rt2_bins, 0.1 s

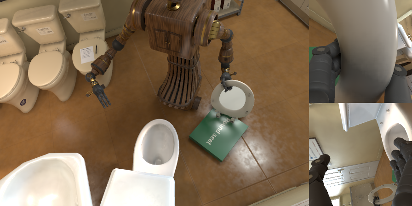R 599 -325 744, 52 82 -22, -9 -20 -97, 116, tips 0 -68 145, 23 66 147, 0 65 147, -23 66 147. L 24 433 518, 94 33 -7, 27 -64 72, 4, tips 0 10 139, 23 -16 146, 0 -12 146, -23 -22 145. Camera 1054 462 2027, -39 -30 -87, -43 90 -12

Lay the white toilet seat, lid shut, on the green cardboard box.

0 128 128 128 128 128 128 21 128 128 128 128 128 128 128 128 128 128 128 128 130 127 128 128 128 128 251 128 128 128 128 128 128 128 128 128 128 128 128
